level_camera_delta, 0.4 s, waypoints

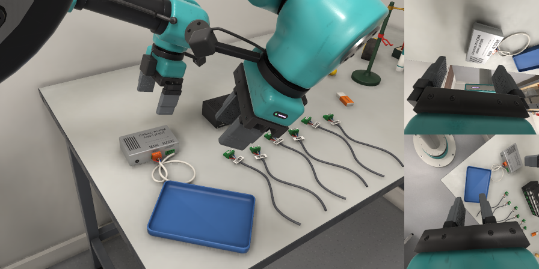R 56 300 411, -45 88 17, -9 -23 97, 31. L -83 450 722, -26 96 -14, 50 1 -86, 94. Camera 574, 3 61 79, 100 -5 0

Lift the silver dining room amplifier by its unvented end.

R494505508501514512500 L539534489497506506500
